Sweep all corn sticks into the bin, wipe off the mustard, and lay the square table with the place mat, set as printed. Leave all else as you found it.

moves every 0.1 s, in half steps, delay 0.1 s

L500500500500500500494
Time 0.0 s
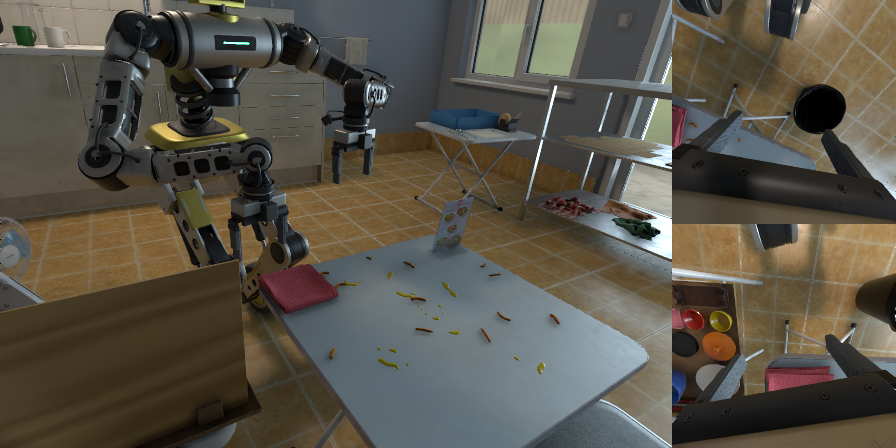C525 R462612450500600500569500573110e390564443 L513587509500600500569500573110e532538578

R500490500 L504506505500506500500
R500474500 L508516514501514498486
R500448500 L519534531501528498500
R500420500e514472471 L529552546502546497484
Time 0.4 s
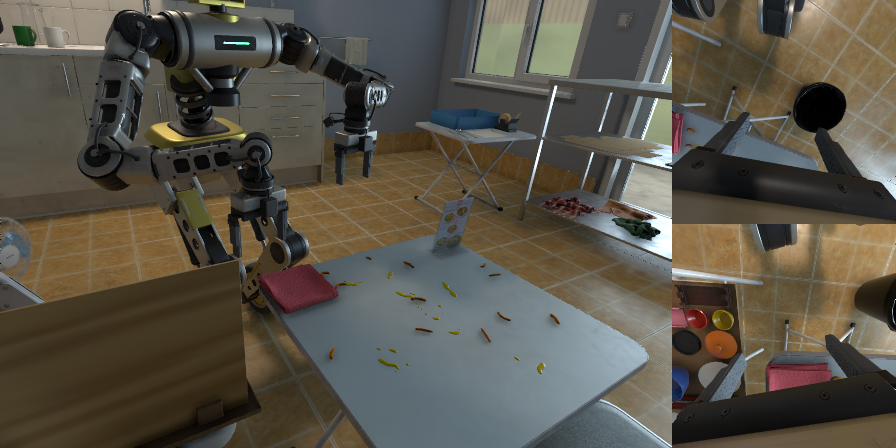C525 R462608450500600500569500573110e390563443 L515589511501600500574499567090e532538580

R500400500e518448451 L537564557502558497500
R500394500e521432441 L539570561502564497486
R500392500e523422442 L542572565503566495500
R500392500e525416447 L542572565501566494500
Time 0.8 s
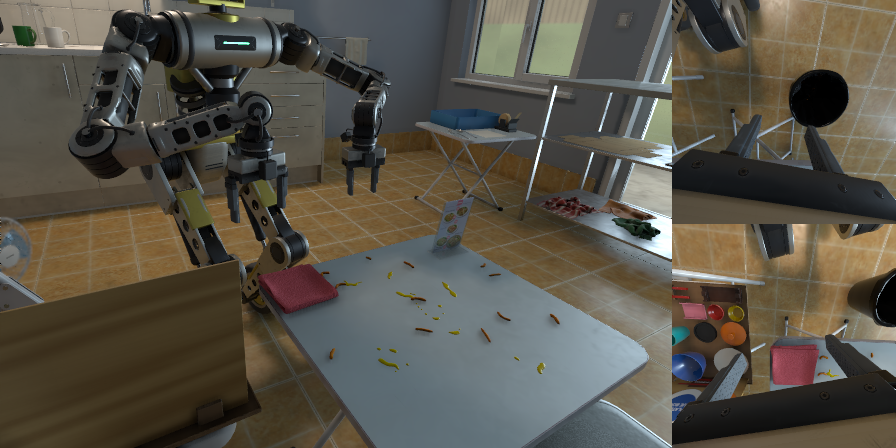C525 R462587450500600500569500573110e394553434 L523604524503600501595496530060e531536592

R500392500e522412453 L540570564498566495500
R500394500e521406459 L540570564498566495500
R500392500e519402465 L541572562500566496500
R500392500e516398472 L541572562498566495500
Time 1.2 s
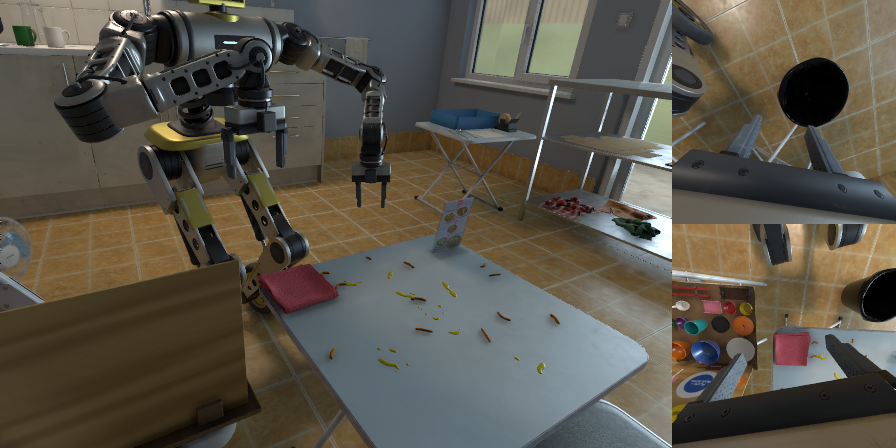C525 R462566450500600500569500573110e399534423 L530617536507600499599493487060e528533603

R500394500e509398480 L539570561498564495500
R500396500e507396488 L537566557498560495500
R500416500e504412493 L530552544497550496500
R500442500e500434500 L519536531497534496500
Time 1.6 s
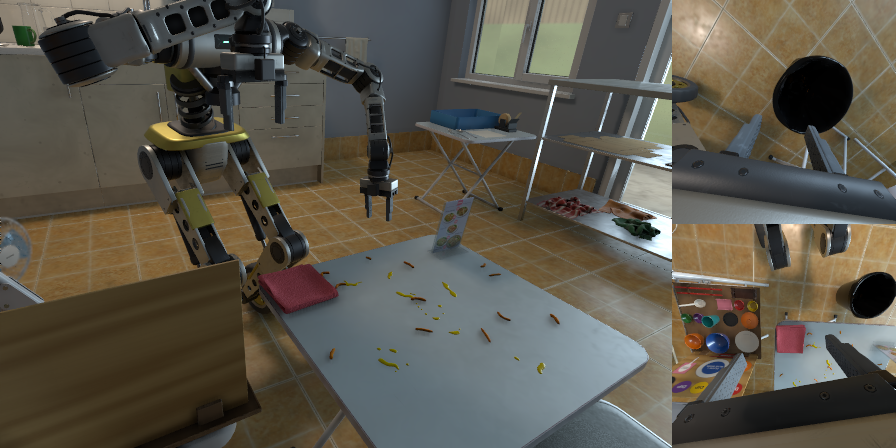C525 R462541450500600500569500573110e401512419 L540634550509599493579489440060e526532607

R500468500e497460501 L512518516499518497500
R501488498 L503508506500508500500
hold
hold
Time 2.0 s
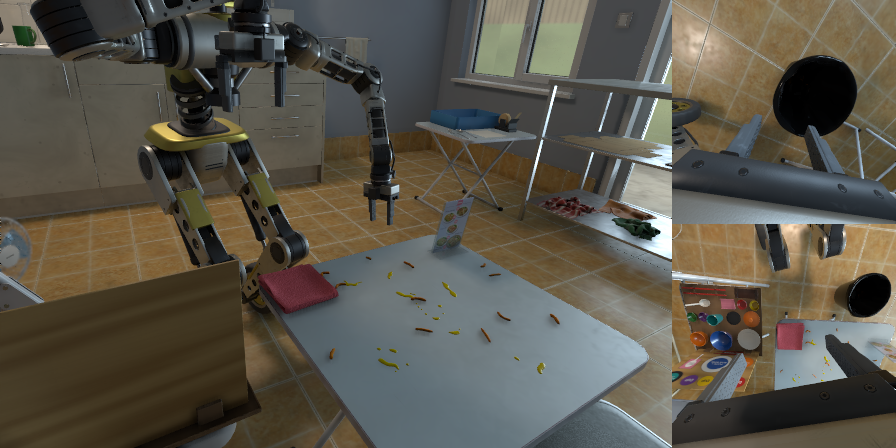C525 R462535450500600500569500573110e401503418 L542638554509599491571488430060e526532608

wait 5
R500502500
R500508500e500508500 L498508499e501508498
R500520500e500520500 L498520499e501520498
R500532500e500532500 L501532498e500534500
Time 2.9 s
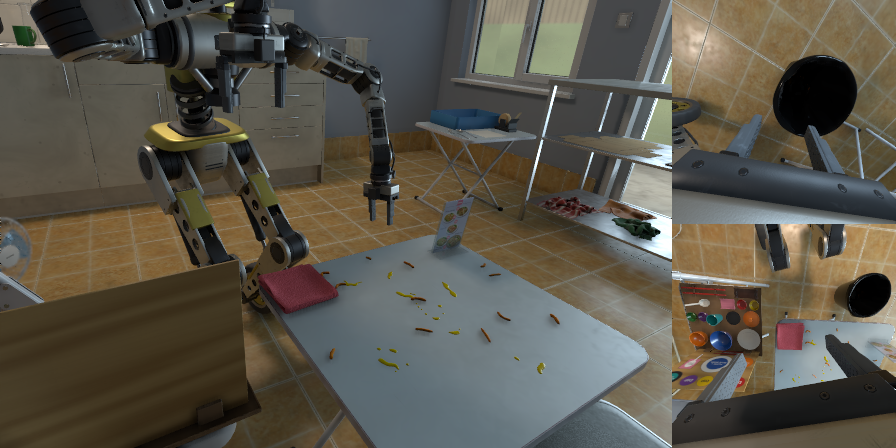C525 R462536450500600500569500573110e401503418 L542638553509599491571488431060e526533608

R500542500e500542500 L503542499e500542500
R500552500e498548499 L500552500e499550497
R500552500e498548499 L500552500e499548497
R500544500e500544500 L500544500e501542498
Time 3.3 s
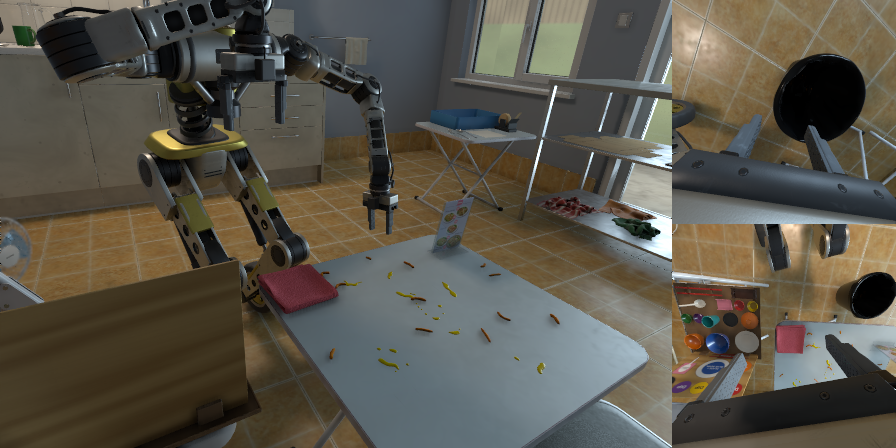C525 R462545450500600500569500573110e401512418 L542648553509599491571488431060e526542608

R500540500e500540500 L501540503e500540500
R500540500e500540500 L500540500e500540500
R500542500e500540500 L500542500e500540500
R500542500e500540500 L500540500e500542500
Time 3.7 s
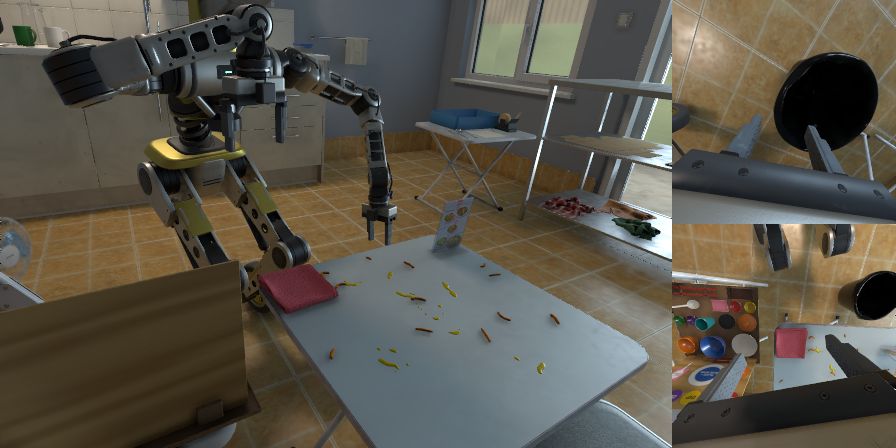C525 R462554450500600500569500573110e401521418 L542657553509599491571488431060e526551607

R500540500e500540500 L500538500e499540502
R500536500e502540501 L500538500e499538502
R500538500e500538500 L500538500e500538500
R500538500e500538500 L500538500e500538500
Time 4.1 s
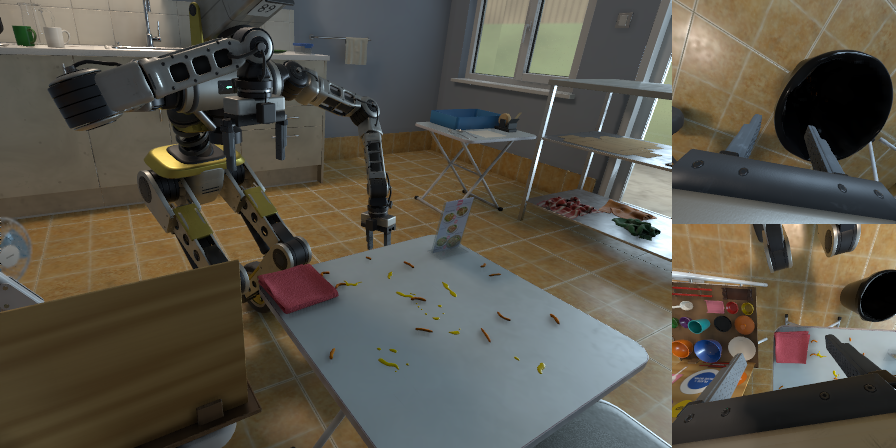C525 R462563450500600500569500573110e401530418 L542666553509599491571488431060e526560607

R500536500e500538500 L500536500e500538500
R500534500e502536501 L500534500e501536503
R500526500e502532501 L499526502e502530505
R500512500 L500514500e500518504
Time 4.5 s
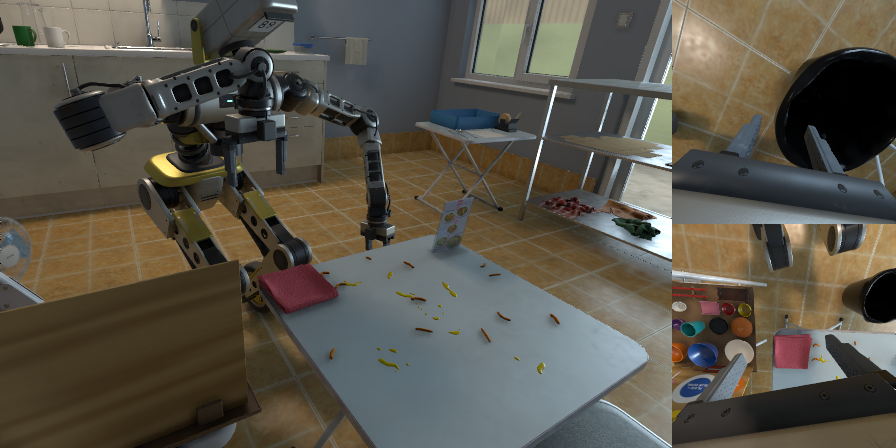C525 R462570450500600500569500573110e401538418 L542673553509599491571488431060e526568607

hold
L500500500
hold
hold
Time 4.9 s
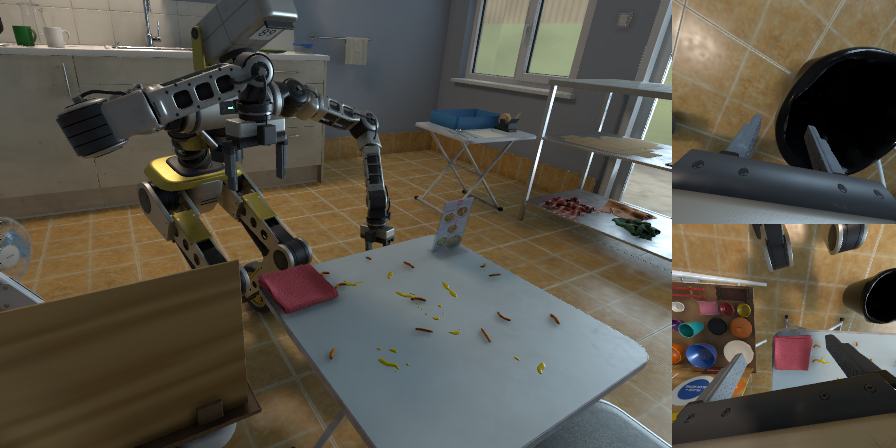C525 R462572450500600500569500573110e401540418 L542675553509599491571488431060e526570608

R500502500
hold
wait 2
L498510499500500500493
L494524499500500500477
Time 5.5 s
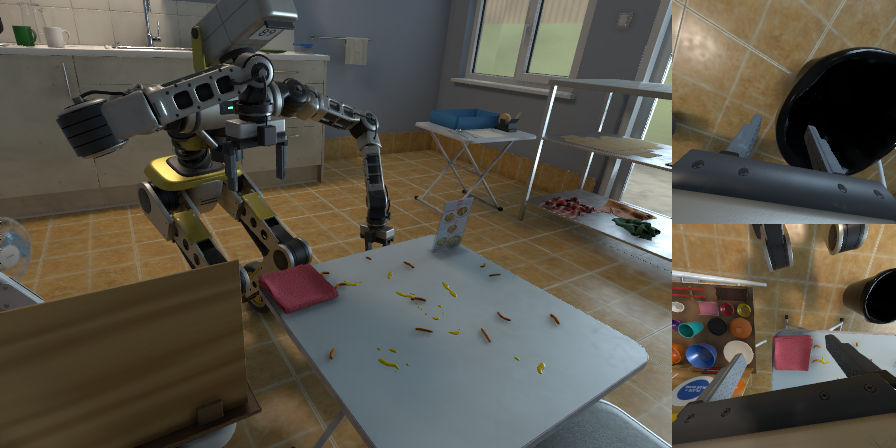C525 R462573450500600500569500573110e401540418 L542676553509599491571488431056e526570608

L494544499
L497558498500498500493
L500562496
L505556496
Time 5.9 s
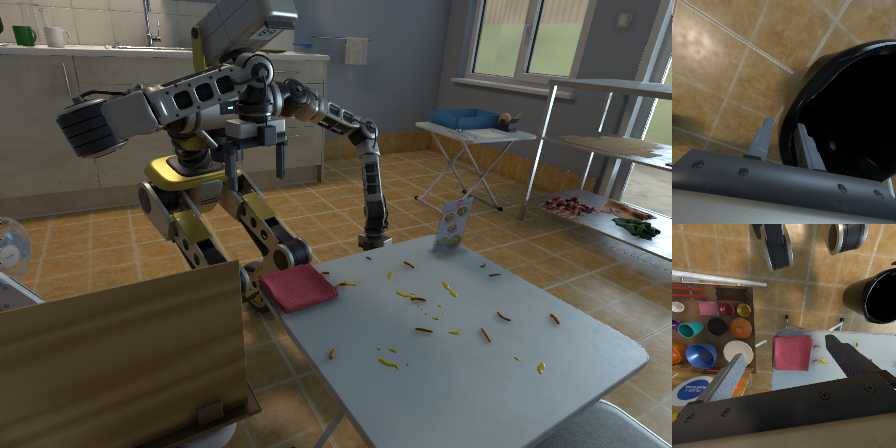C525 R462573450500600500569500573110e401540418 L540686553509599491571488431030e525576605

L504542497
L501528498
L503514499
L501504498
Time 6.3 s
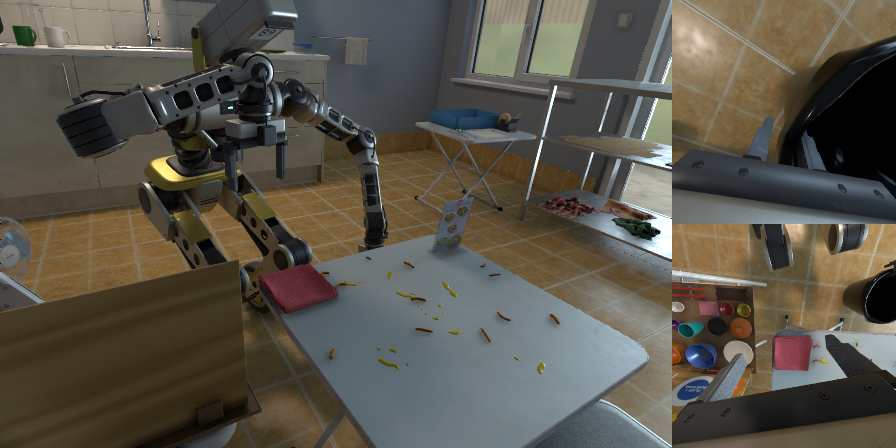C525 R462573450500600500569500573110e401540418 L541694552509599491571488431030e524582600

hold
L500498500500500500470
hold
hold
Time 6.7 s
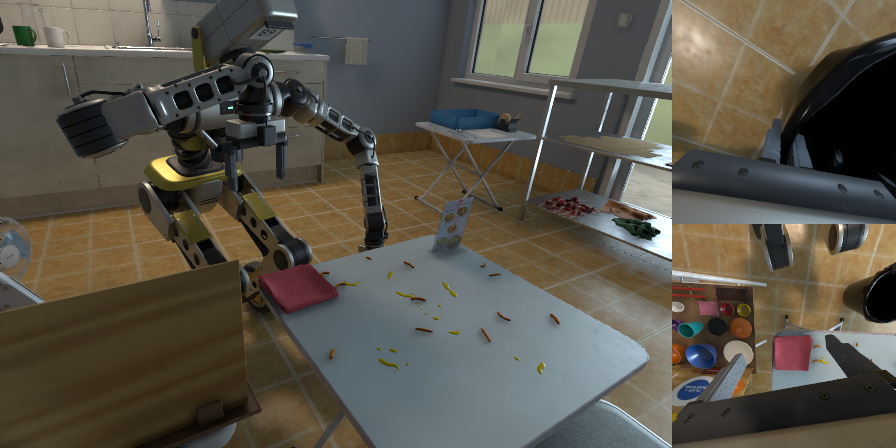C525 R462573450500600500569500573110e401540418 L541694552509599491571488431006e524582599

hold
hold
L500494500
L500486500
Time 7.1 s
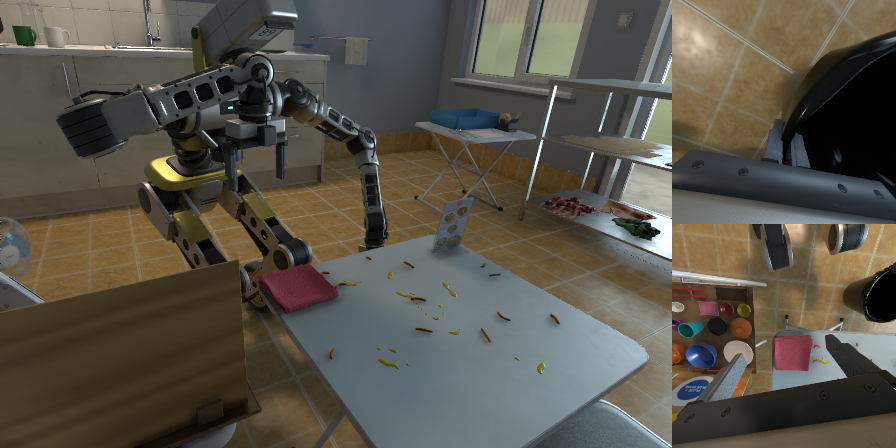C525 R462573450500600500569500573110e401540418 L541694552508599492571488431006e524582599

L504480497
L504482497
L503486499
L501492498497500496500
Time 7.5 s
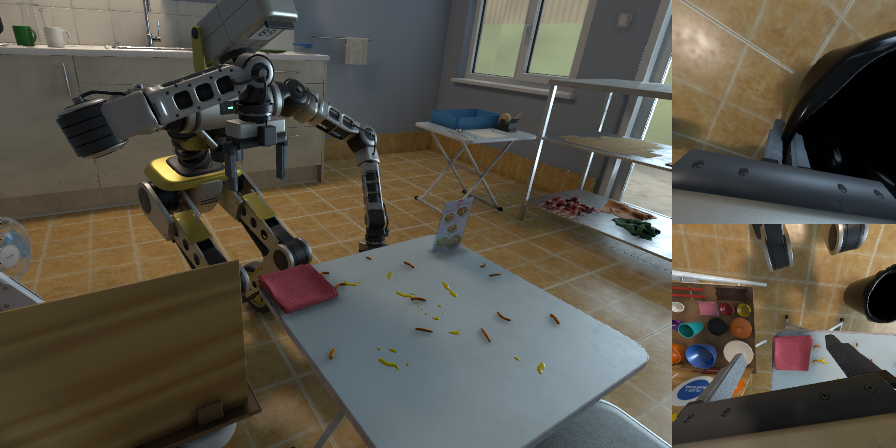C525 R462573450500600500569500573110e401540418 L541691552508599492572489431006e524581600

hold
hold
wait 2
L502500501
L503500502
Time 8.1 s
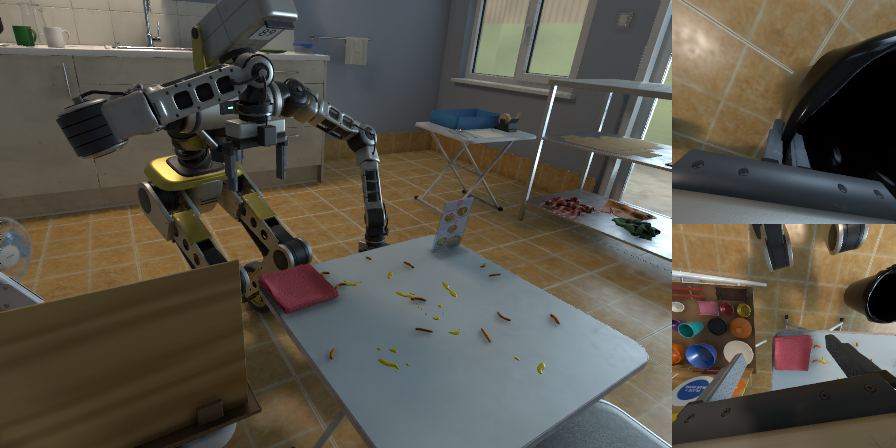C525 R462573450500600500569500573110e401540418 L541690552508599492572488431006e524580601

hold
hold
hold
hold
B500500502
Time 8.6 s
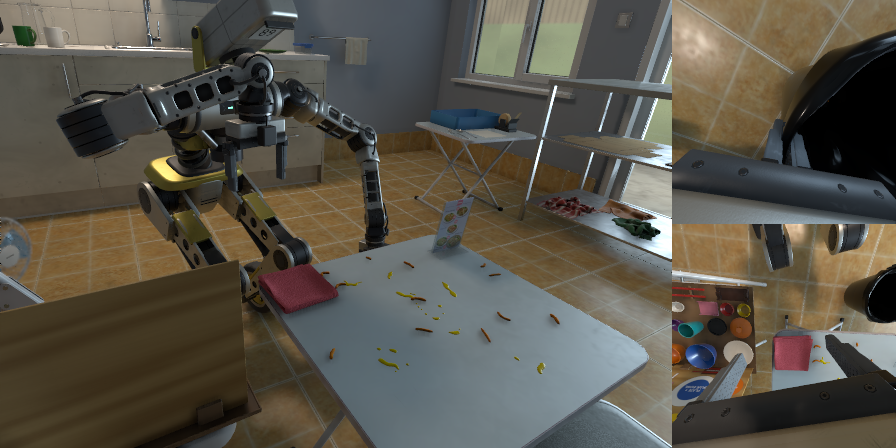C525 R462573450500600500569500573110e401540418 L541691552508599492571488431006e524580601

B500500507
B500500514
B500500522
B500500529
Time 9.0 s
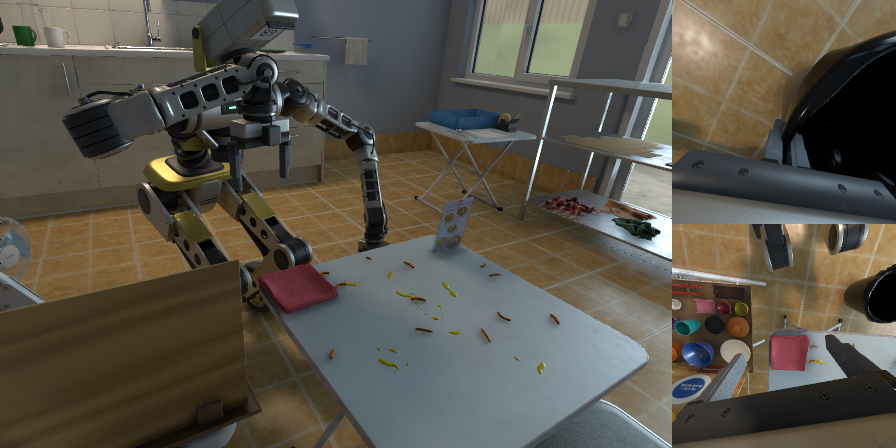C525 R464573451500600500567500574110e404540418 L541691555509599492573488433006e523580603

B500500536
R502500501 B500500543
L502498501 B500500550
B500500556
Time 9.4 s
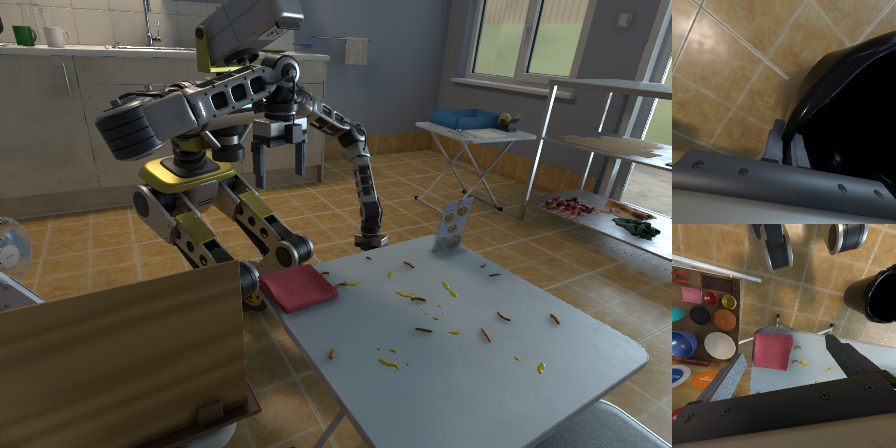C525 R473573456500600500559500581110e417540417 L539690568509599493580488441006e516580614

B501500561
L500498500 B501500566
B500500570
B500500574
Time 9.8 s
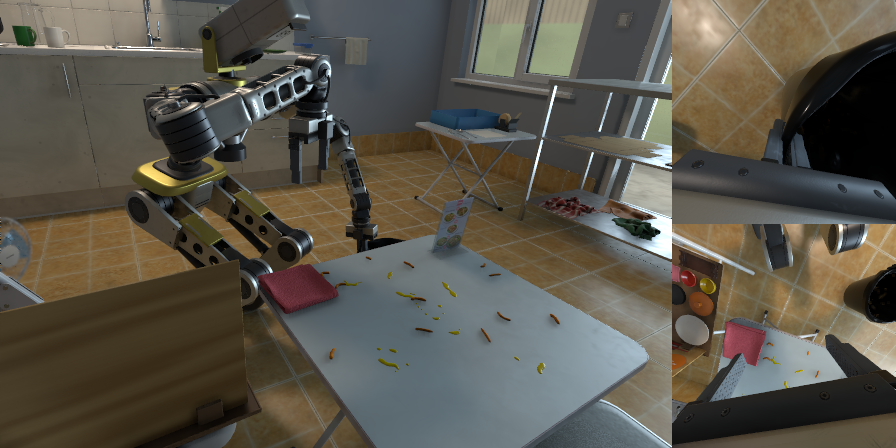C525 R490573470500600500541500591110e440540419 L531690593511599495590488458006e501580631

L502498501 B500500577
B500500580
B500500582
B501500583
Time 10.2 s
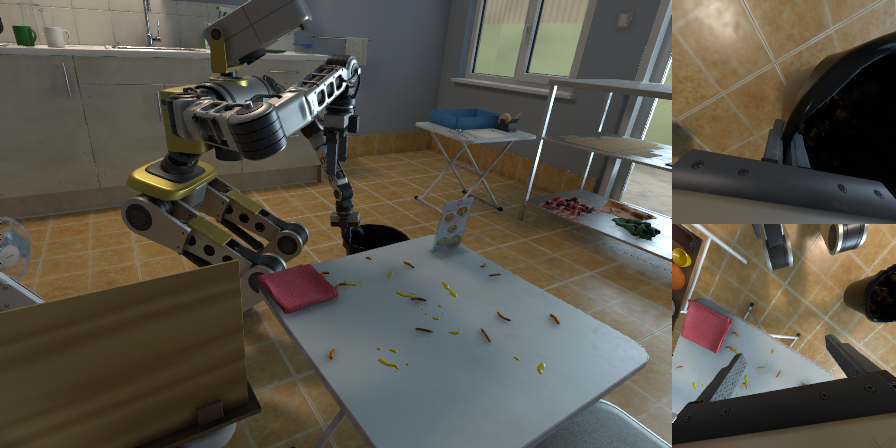C525 R504573489500600500518500598110e467540427 L515690618512599498597488481006e478580648

B501500583
B500500583
B500500583
B500500581
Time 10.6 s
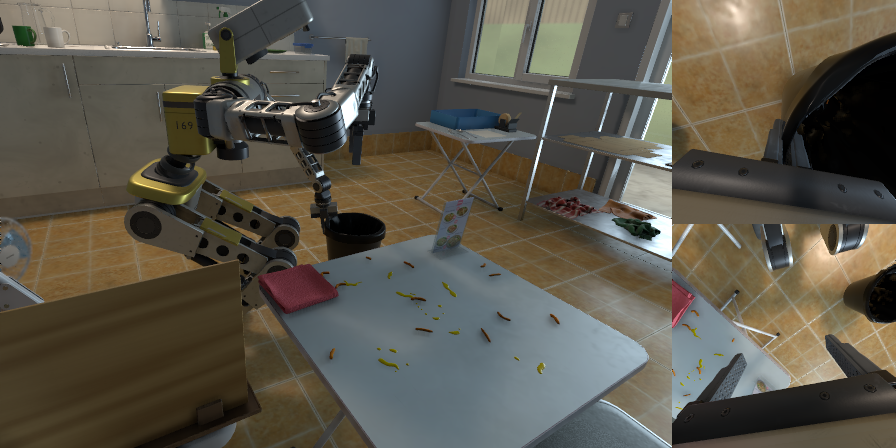C525 R515573512500600500493500600110e494540443 L493690640512599501599488506006e450580659

B501500579
B500500576
B500500572
B500500568
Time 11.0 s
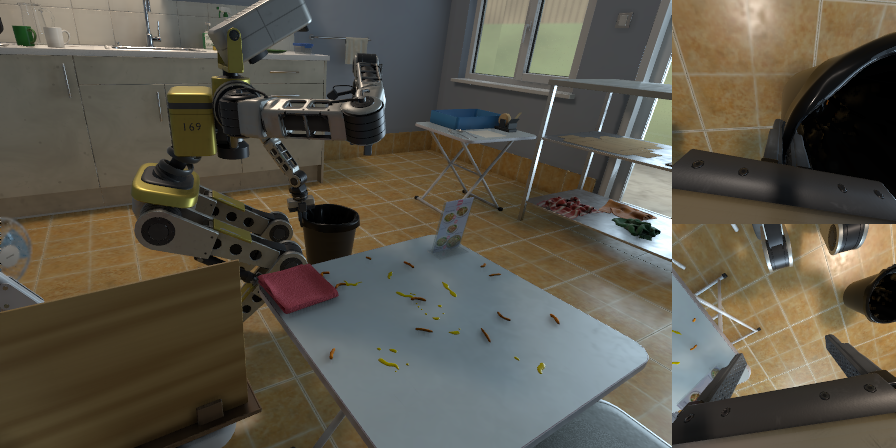C525 R519573536500600500470500595110e515540464 L468691655511599504595488529006e420580663

B501500563
B501500558
B500500553
B500500547
